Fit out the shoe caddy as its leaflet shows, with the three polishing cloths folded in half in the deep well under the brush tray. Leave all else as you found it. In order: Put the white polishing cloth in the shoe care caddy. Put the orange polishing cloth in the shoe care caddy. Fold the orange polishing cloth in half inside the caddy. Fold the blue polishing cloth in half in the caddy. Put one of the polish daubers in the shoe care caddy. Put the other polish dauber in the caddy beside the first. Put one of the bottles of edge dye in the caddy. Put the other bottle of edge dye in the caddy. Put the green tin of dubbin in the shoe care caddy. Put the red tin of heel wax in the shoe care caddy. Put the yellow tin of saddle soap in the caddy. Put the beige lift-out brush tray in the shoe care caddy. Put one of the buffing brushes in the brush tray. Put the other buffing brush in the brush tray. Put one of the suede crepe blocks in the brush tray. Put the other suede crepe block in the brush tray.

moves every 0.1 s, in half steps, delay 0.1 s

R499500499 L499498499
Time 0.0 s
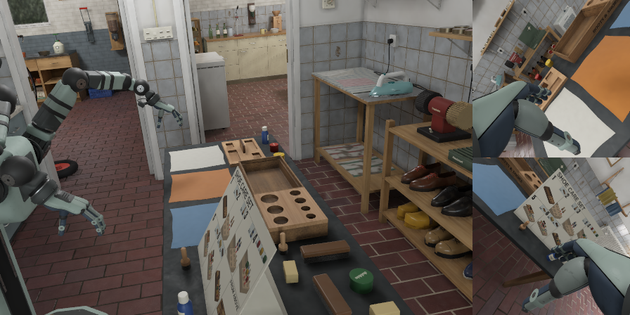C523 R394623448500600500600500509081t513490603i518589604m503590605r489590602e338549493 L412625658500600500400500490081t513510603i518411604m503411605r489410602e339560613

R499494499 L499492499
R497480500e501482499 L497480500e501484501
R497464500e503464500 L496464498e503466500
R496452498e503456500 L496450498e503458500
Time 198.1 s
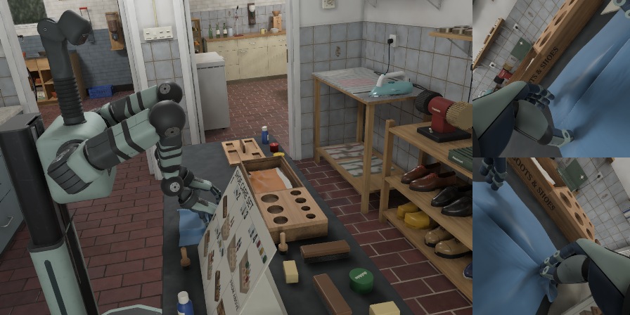C523 R463672519501600500599499517000t514536605i519545606m502540604r490538602e449567483 L458676563513599502402514483060t512497604i518424606m503424605r490424602e431575588

L497504500
L497502500
L497502500
hold
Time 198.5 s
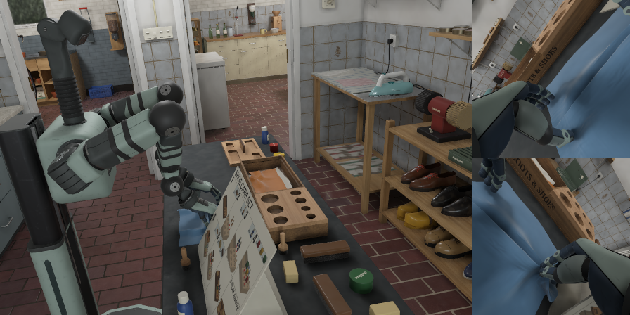C523 R463672519501600500599499517000t514536605i519545606m502540604r490538602e449567483 L458677563513599502402513483060t512497604i518424606m503424605r490424602e431576588

L499500501
Lt500500501
hold
L497500500501500499500t500500501
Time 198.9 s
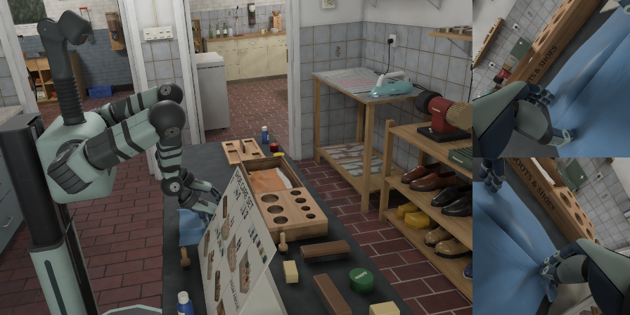C523 R463672519501600500599499517000t514536605i519545606m502540604r490538602e449567483 L458677563513599502402513483060t513497604i518424606m503424605r490424602e431576588

hold
hold
hold
L496502501
L493502501
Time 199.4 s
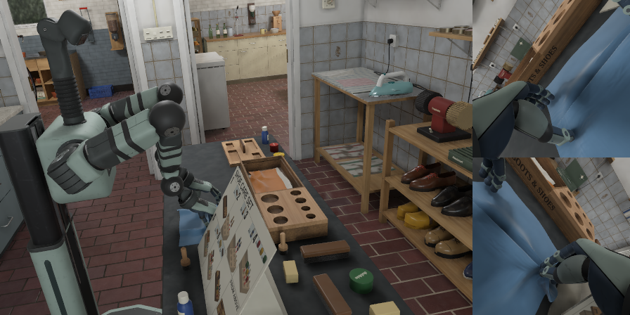C523 R463672519501600500599499517000t514536605i519545606m502540604r490538602e449567483 L458677563513599503402514484060t512497605i518424606m503424605r490424602e431576587

L492502500
L487504498t500502499
L483504500
L482504498t500505499
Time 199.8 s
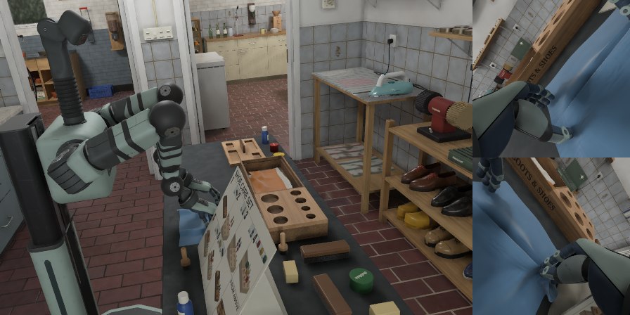C523 R463672519501600500599499517000t514536605i519545606m502540604r490538602e449567483 L457677563514599503402514484056t513493605i518424606m503424605r490424602e432576587

L480502497t500507499
L480502497t500509499
L480502497
L482502498t500508500
